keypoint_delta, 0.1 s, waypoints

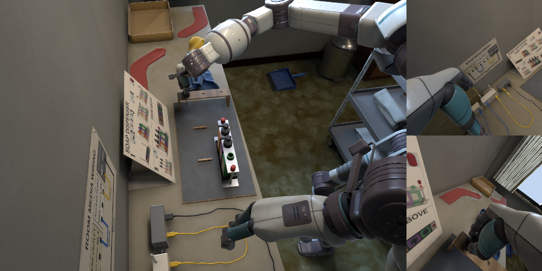R -84 912 942, 0 100 0, -31 0 95, 14, tips 21 39 153, 33 73 154, 9 74 154. L 122 541 164, 0 100 0, 100 0 -2, 119, tips 21 13 152, 30 -130 154, 6 -130 154. Base. Camera 1054, 0 81 59, 100 0 0

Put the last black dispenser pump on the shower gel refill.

R500496500496500513504500487t501508499i499496499m500496499 L500500500 B500500500
